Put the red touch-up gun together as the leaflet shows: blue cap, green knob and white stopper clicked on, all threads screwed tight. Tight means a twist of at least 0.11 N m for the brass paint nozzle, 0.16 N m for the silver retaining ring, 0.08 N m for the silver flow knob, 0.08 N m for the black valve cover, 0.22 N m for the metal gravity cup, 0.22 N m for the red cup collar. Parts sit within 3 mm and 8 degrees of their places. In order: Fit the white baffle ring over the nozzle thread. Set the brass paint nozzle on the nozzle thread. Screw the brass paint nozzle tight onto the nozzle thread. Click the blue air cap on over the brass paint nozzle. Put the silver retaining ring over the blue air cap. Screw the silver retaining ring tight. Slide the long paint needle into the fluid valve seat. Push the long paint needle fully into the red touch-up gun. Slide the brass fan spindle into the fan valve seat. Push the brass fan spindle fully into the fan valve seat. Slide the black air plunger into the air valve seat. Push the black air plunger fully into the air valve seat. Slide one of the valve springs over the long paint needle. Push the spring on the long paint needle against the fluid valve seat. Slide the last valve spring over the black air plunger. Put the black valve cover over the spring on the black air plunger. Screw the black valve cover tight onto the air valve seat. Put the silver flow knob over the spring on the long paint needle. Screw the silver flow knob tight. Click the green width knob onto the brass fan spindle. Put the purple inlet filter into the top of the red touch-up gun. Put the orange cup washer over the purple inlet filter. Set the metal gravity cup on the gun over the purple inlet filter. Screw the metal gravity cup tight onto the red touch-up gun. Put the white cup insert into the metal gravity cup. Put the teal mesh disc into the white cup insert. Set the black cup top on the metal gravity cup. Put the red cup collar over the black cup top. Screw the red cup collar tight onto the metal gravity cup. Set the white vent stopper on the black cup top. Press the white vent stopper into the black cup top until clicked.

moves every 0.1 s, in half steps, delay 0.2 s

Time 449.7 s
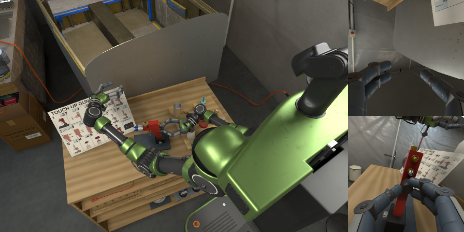C552 R485757430401500486487474596011t500486645i512513647m488515647e600732396 L423701459555511583416504555051t500534645i512467646m488466646e476711354

hold
hold
R504498498
hold
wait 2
R504498498
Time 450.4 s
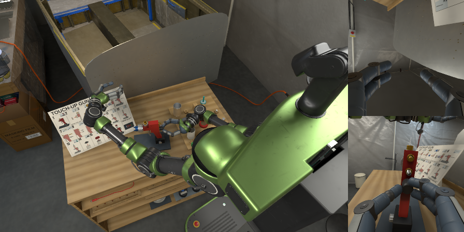C552 R485757430401500486487479597011t500486645i512513647m488515647e599732397 L423701459555511583416504555051t500534645i512467646m488466646e476711354

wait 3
Ri500492497m500491497
R504500498t500504499i500496499m500496499
R504500498507500501500t500499500i500501500m500501500
R504502498537500505500t500498500i500502500m500502500
R504502498575500510500t500497500i500503500m500503500
R504502498601500514500t500496500i500503500m500503500
R502500499612500516500t500496500i500505500m500504500
R503498501617500516500i500504499m500502500
R503498501617500516500i500502499
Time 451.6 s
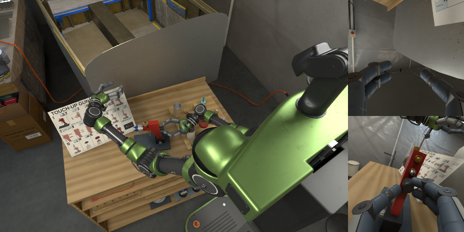C552 R485758430401500486489442581019t500482645i512518647m488518647e603733393 L423701459555511583417504555051t500534645i512467646m488466646e476711354

R503498503617500516500t500499500
R503498501617502516500
R502498504617502518500
R503498501612502516500
R503496501579500511500
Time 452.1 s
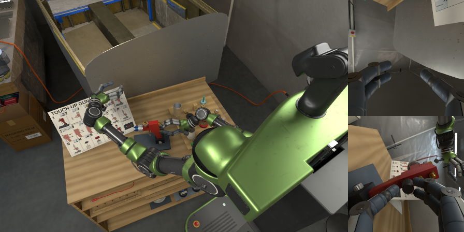C552 R485758430401500486499400510023t500479645i512520646m488520647e609736385 L423701459555511583417504555051t500534645i512467646m488466646e476711354

R504496498542500505500
hold
hold
hold
hold
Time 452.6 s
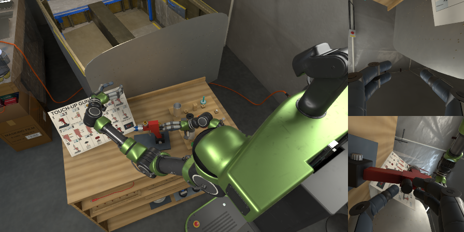C552 R485758430401500486505406466024t500479645i512520646m488520647e612737382 L423701459555511583416504555051t500534645i512467646m488466646e476711354

Rt500505500i500495500m500494499
R502498499498500501500
Rt500505500m500494499
R502500499491500500500t500505500i500495500m500495500
R504500498467500495500t500502500i500499500m500499500
R504500498441500491500t500504498i500498499m500497499
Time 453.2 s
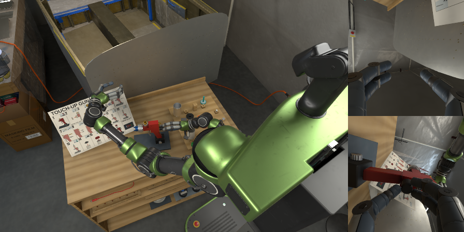C552 R485758430401500486505406467015t500483646i512516646m488515647e612737382 L423701459555511583416504555051t500534645i512467646m488466646e476711354

R504498498418500488500t500507497i500496498m500493497
R504498498409500488500t500508497i500495498m500492497
R503498497404500486500t500508497i500494498m500491497
R503498497402500487500t500506498i500495499m500492498
R503498497402498487500i500496499
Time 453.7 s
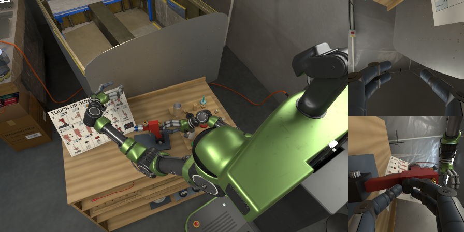C552 R485758430401500487498401514012t500486645i512514646m488515647e608736387 L423701459555511583416504555051t500534645i512467646m488466646e476711354

R504498498402498487500t500505498m500493498
R503498497403498489500t500506498i500495498m500492497
R503498497402500487500t500507497i500494498m500491496
R503498497404500486500t500508497
R504498498409498488500
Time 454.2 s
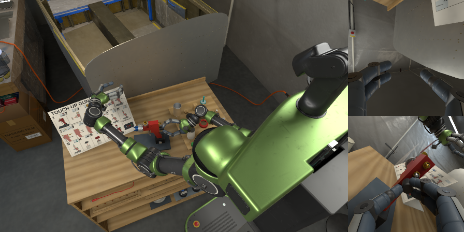C552 R485758430401500487490435575011t500486645i512514646m488515647e602733393 L423701459555511583416504555051t500534645i512467646m488466646e476711354

R504498498435498492500m500491497
hold
R504500498488500499500
Rt500506498i500495498m500492497
Rt500507498i500494498m500491497
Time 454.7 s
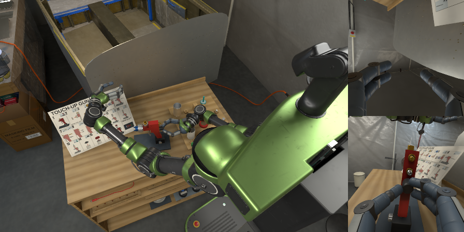C552 R485757429401500486487479597011t500486645i512514646m488515646e599732397 L423701459555511583416504555051t500534645i512467646m488466646e476711354

hold
Rt500504499i500497499m500495499
R504500498503500501500t500500499i500499500m500500501
R504500498523500503500t500498500i500502500m500502500
R504500498556500508500t500497500i500503500m500503500
R502502499589500513500t500496500i500504500m500504499
R503500501608500515500
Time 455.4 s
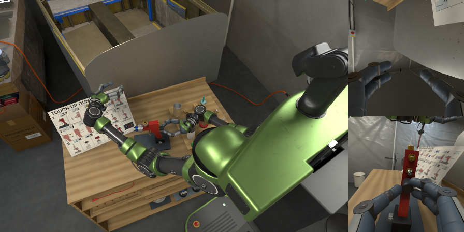C552 R485757429401500486487469594015t500484645i512516647m488517647e600732396 L423701459555511583416504555051t500534645i512467646m488466646e476711354

R503500501617500516500m500502500
R503498501618502515500
R503498501617502516500t500499500
R503496501617502516500t500498500
R503498501617500516500
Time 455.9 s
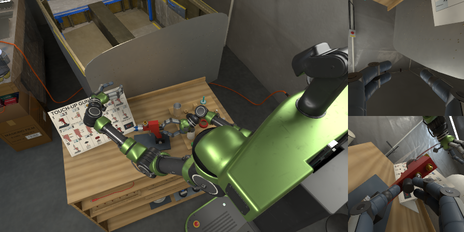C552 R485758430401500486494409542022t500481645i512519647m488520647e606735389 L423701459555511583417504555051t500534645i512467646m488466646e476711354

R502496504617500516500i500501500
R503496501596500514500
R504496500561500508500
R504498498
R502498499507502501500
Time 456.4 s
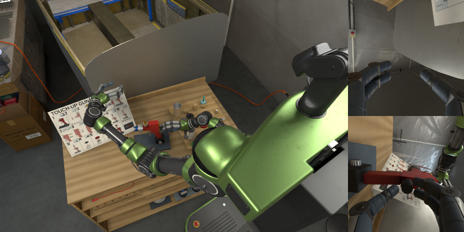C552 R485758430401500486504405469024t500479645i512520647m488520647e612737382 L423701459555511583417504555051t500534645i512467646m488466646e476711354

R502500499
hold
hold
R504498498498500501500t500503501i500495500m500495500
Rt500504501m500494500
R502498499496500500500t500504500i500495500m500494500
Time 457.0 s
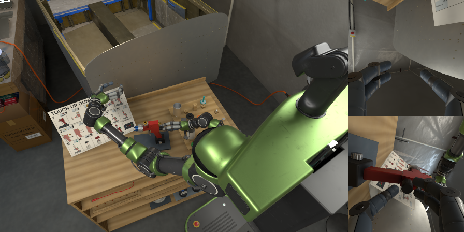C552 R485758430401500487504406466024t500479645i512520647m488520647e612737382 L423701459555511583416504555051t500534645i512467646m488466646e476711354

R502500499491500500500t500506500i500495500m500495500
R502500499468500497500t500503499i500498499m500497499
R504500498441500491500t500506498i500496499m500495498
R504498498418500488500t500506497i500496498m500493497
R504498498408498486500t500507497i500494498m500492497
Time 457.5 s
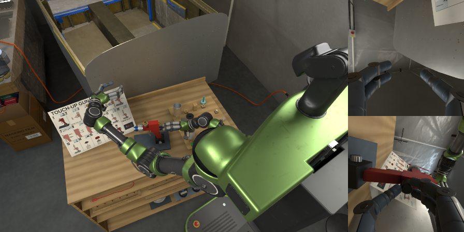C552 R485758430401499487504403476013t500484646i512514647m488516647e611736383 L423701459555511583416504555051t500534645i512467646m488466646e476711354

R503498497405498488500m500492497
R504498498402498487500t500507498i500494498m500491497
R503498497402500487500t500508497i500493497m500490496
R504498498402500487500
R505498496404500486500
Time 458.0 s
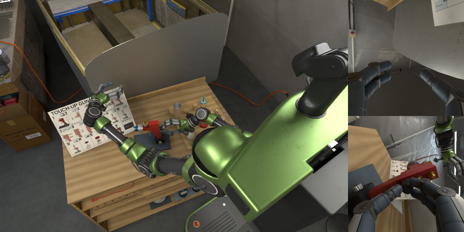C552 R485758430401500487495409541011t500486645i512513646m488515647e605735390 L423701459555511583416504555051t500534645i512467646m488466646e476711354

R505498496402498487500i500493498
R505498496403498489500
R504498498407498489500
R505498498435500492500
hold
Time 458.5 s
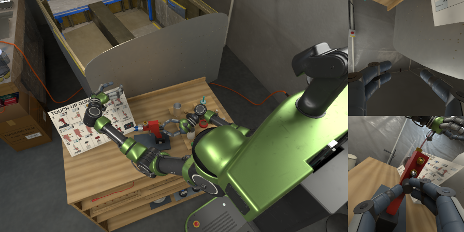C552 R485757429401500487488458590011t500486645i512514646m488515647e600732395 L423701459555511583416504555051t500534645i512467646m488466646e476711354

R504500498488500499500
hold
hold
hold
R504500498503500501500t500507498m500491498
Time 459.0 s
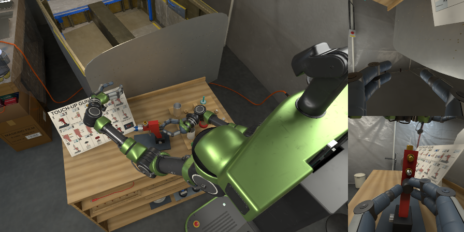C552 R485757430401500487487480597011t500486645i512513647m488515647e599732397 L423701459555511583416504555051t500534645i512467646m488466646e476711354

R504500498509500500500t500503499i500497499m500496499
R504500498539500504500t500499500i500501500m500501500
R504502498575500510500t500498500i500502500m500502500
R504502498601500514500t500497500i500503500m500503500
R502500499612500516500t500496500i500503500m500504500
R503498501617500516500t500497500
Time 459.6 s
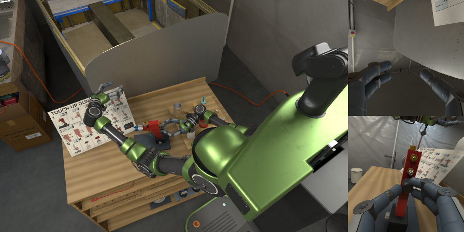C552 R485758429401500487488456589015t500484645i512517647m488517647e601733394 L423701459555511583417504555051t500534645i512467646m488466646e476711354

R503498501619500517500i500501499
R503498503619500517500i500501500
R503498501617500516500t500499500
R503496503617502516500i500501500
R503496501609502515500
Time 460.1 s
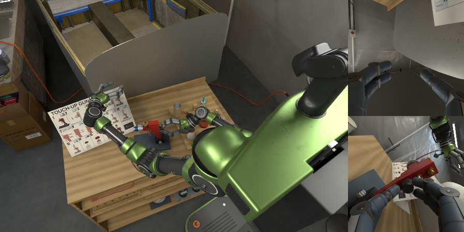C552 R485758430401500486497403525021t500481645i512519647m488520647e608736387 L423701459555511583417504555051t500534645i512467646m488466646e476711354

R503496501579502511500t500499500m500500499
hold
R503498501514500502500
hold
hold
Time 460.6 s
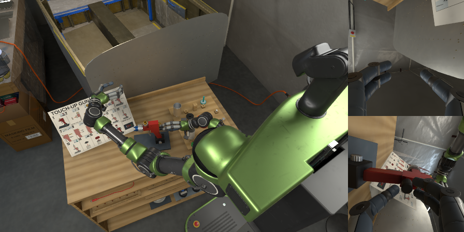C552 R485758430401500486504406467023t500480645i512520647m488520646e612737382 L423701459555511583417504555051t500534645i512467646m488466646e476711354

hold
R504500498498502501500t500504500i500495500m500496500
hold
R504500498496500500500t500504500i500495500m500496500
R502498499491500500500t500504500i500495500m500496500
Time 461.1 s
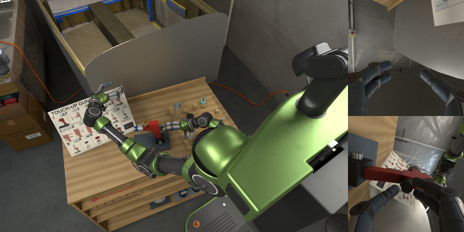C552 R485758430401500487505406466018t500482645i512517647m488518646e612737382 L423701459555511583416504555051t500534645i512467646m488466646e476711354

R502498499468500497500t500504500m500496500
R503498497441500491500t500499500i500499500m500500501
R503498497418500488500t500503499i500497499m500497499
R503500497407500487500t500507497i500495497m500494497
R501500497405498488500t500509496i500494497m500492496
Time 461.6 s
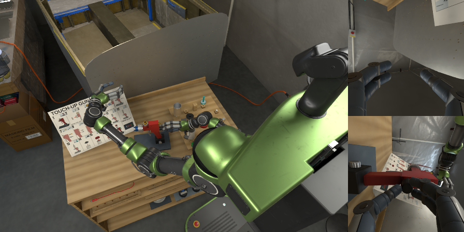C552 R485758430401500487501400493014t500484645i512514647m488516647e610736384 L423701459555511583416504555051t500534645i512467646m488466646e476711354

R504498498402498487500
R504498498402498487500t500508497i500493498m500491497
R504498498402500487500t500507498
R504498498402500487500
R504498498402500487500
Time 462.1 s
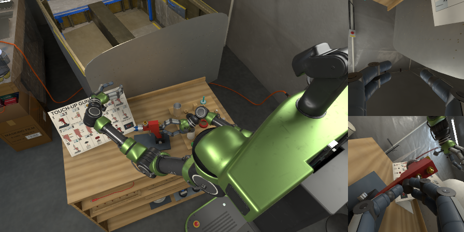C552 R485758429401500487492420559011t500486644i512513646m488516646e604734391 L423701459555511583416504555051t500534645i512467646m488466646e476711354

R504498498402498487500
R504498498409498488500
R504500498435498492500
R504500498465500496500
hold
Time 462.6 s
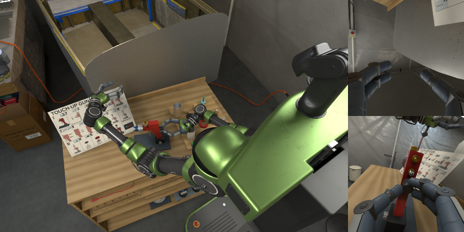C552 R485757429401500486487474596011t500486645i512513646m488516646e600732396 L423701459555511583416504555051t500534645i512467646m488466646e476711354

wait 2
R504502498500500500500
Rt500504499i500497499m500495499
Rt500499500i500499500m500499500
R504502498521500504500t500498500i500501500m500501500
R504502498556500508500t500497500i500503500m500503500
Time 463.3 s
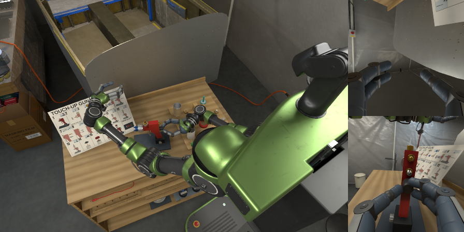C552 R485757429401500486487479597012t500486645i512514647m488516647e599732397 L423701459555511583416504555051t500534645i512467646m488466646e476711354

R502502499591500512500t500496500i500504500m500504500
R502502499609502515500t500497500
R503500501617500516500i500501499m500501500
R503498501617500516500
R503496503617500516500
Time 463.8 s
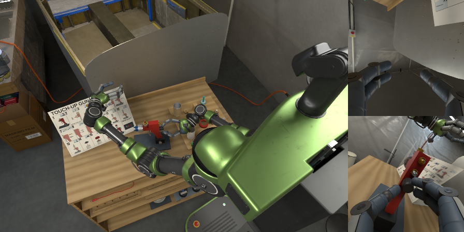C552 R485758429401500486491429570021t500481645i512518647m488520647e603734392 L423701459555511583417504555051t500534645i512467646m488466646e476711354

R502498504617502516500i500501500
R503498501617502516500t500499500i500502500
R503496501617502518500
R503496501598500513500t500498500
R504498500561500508500
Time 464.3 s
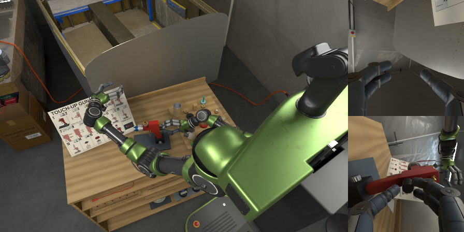C552 R485758430401500486501400492022t500481645i512519646m488520647e610736384 L423701459555511583417504555051t500534645i512467646m488466646e476711354

R503498501t500499501
hold
R502498499
hold
Rt500505500i500497501m500495500
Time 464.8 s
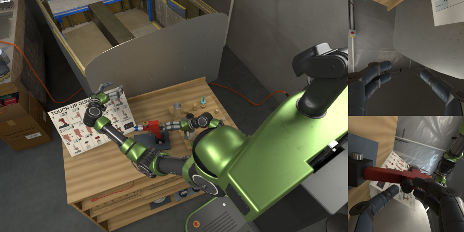C552 R485758430401500486505406466023t500479646i512520646m488520647e612737382 L423701459555511583416504555051t500534645i512467646m488466646e476711354

Rt500506500i500496501m500494500
R504498498498500501500t500506500i500495500m500494500
Rt500505500i500494500m500495500
R502500499491500500500t500503499i500498499m500498499
R502500499468500497500t500506497i500497498m500495498
R502500499441500491500t500509495i500495497m500493496
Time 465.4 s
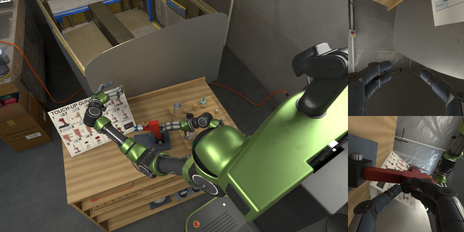C552 R485758430401500486505406467013t500484646i512515647m488515648e612737382 L423701459555511583416504555051t500534645i512467646m488466646e476711354

R503498497418500488500t500508496
R503498497408500486500t500506498i500496499m500493498
R505498496404500486500m500493498
R505498498402500487500
R505498496402498487500
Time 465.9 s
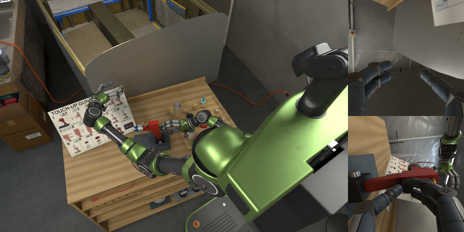C552 R485758430401500487498401514012t500486645i512514646m488515647e608736387 L423701459555511583416504555051t500534645i512467646m488466646e476711354

R503498497403498489500
R503498497403498489500t500506498i500494498m500492497
R503498497402500487500t500507497m500491497
R504498498402500487500t500508497i500493498m500490497
R504498498409498488500
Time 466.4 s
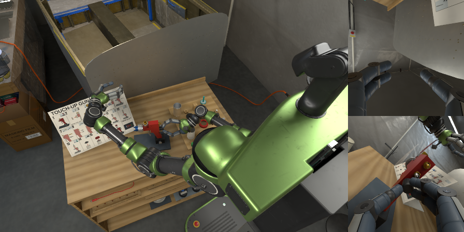C552 R485758429401500487490434575011t500486645i512514646m488515647e602733393 L423701459555511583416504555051t500534645i512467646m488466646e476711354

R504498498435498492500
Rm500490496
R504500498488500499500
hold
hold
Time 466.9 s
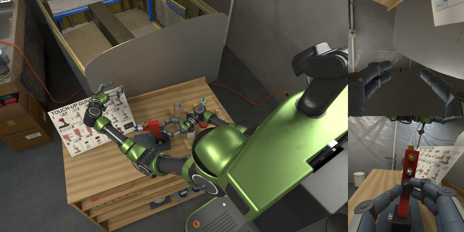C552 R485757429401500486487479597011t500486645i512514646m488515647e599732397 L423701459555511583416504555051t500534645i512467646m488466646e476711354

Rt500506498i500495498m500493497
R504500498509500500500t500502499i500498499m500498499
R504500498540500506500t500499500i500501500m500501500
R504500498575500510500t500498500i500502500m500502500
R504502498602500513500t500497500i500503500m500503500
R503500501614500515500t500496500i500503500m500504500
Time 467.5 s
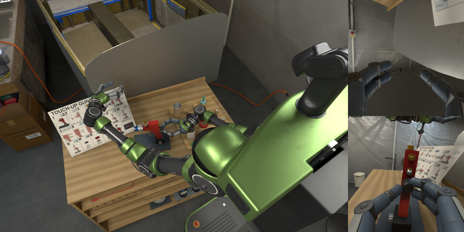C552 R485757429401500486487469594013t500485645i512516647m488516647e600732395 L423701459555511583416504555051t500534645i512467646m488466646e476711354

R503498501617500516500
R503498501617500518500
R503498501617500516500t500498500
R501498502617502516500
R502496504617502516500
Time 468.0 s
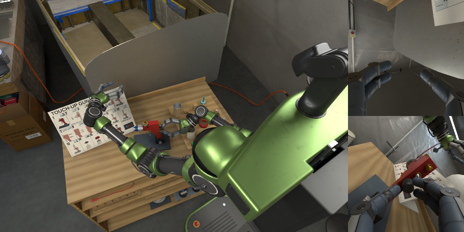C552 R485758430401500486494409542021t500481645i512519647m488520647e606735388 L423701459555511583417504555051t500534645i512467646m488466646e476711354

R503496501610502516500
R504496500580500512500
hold
hold
Rt500499501
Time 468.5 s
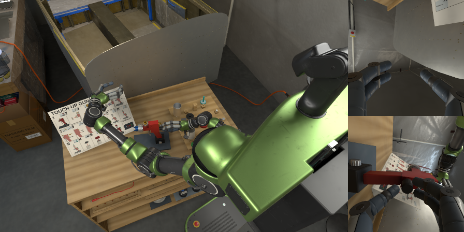C552 R485758430401500486505405469023t500480645i512520647m488520647e612737382 L423701459555511583417504555051t500534645i512467646m488466646e476711354

hold
hold
Rt500506500i500495500m500494500
R502498499497500499500
Rt500506500i500495500m500494500
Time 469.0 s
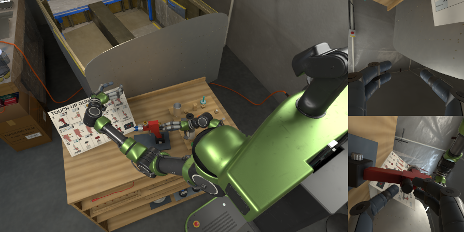C552 R485758430401500486505406466022t500480646i512519647m488519647e612737382 L423701459555511583416504555051t500534645i512467646m488466646e476711354

R502498499491500500500t500502499i500499499m500498499
R504498498468500497500t500505498i500497499m500496498
R504500498441500491500t500508496i500495498m500493497
R504500498418500488500t500510496i500493498m500492497
R504500498408500486500
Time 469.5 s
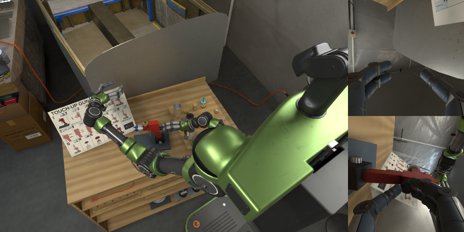C552 R485758430401500486503402481012t500485645i512514646m488516647e611736383 L423701459555511583416504555051t500534645i512467646m488466646e476711354

R503498497404500486500t500508497m500491497
R503498497402500487500
R503498497402500487500
R503498497403498489500t500506498i500495498m500493498
R503498497403498489500i500494498m500492498
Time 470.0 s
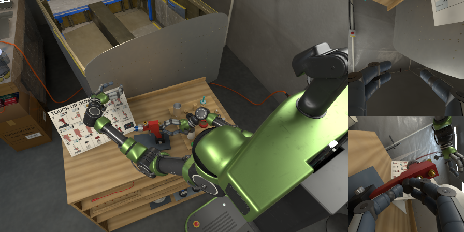C552 R485758430401500487494412548011t500486645i512514646m488515647e605735389 L423701459555511583416504555051t500534645i512467646m488466646e476711354

R503498497402498487500t500507497m500491497
R504498498404498486500
R504498498408498486500
R504498498435500492500
hold
